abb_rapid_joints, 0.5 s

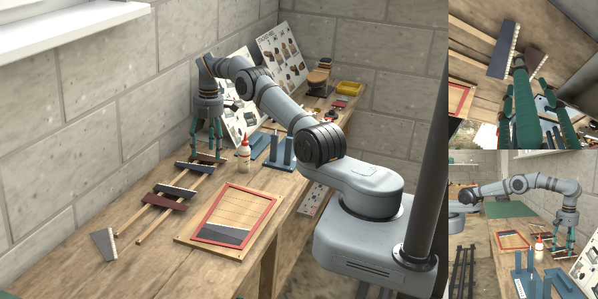R joints 16 16 67 35 -28 96 -132, 643 -297 46, -3 4 -100, 95 -32 -4, 78. Torso joints 722. Base. Camera -41 1135 855, 36 -82 -45, -91 -41 3
MoveAbsJ [15.7,15.6,67.4,35.3,-27.7,95.7,-131.9], vmax, fine, tool0;
g_MoveTo 78.4;
Set_torso [722.5];
Set_base [0.0,0.0,0.0];

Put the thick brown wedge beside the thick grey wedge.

MoveAbsJ [15.2,16.3,67.3,35.7,-27.2,94.7,-131.6], vmax, fine, tool0;
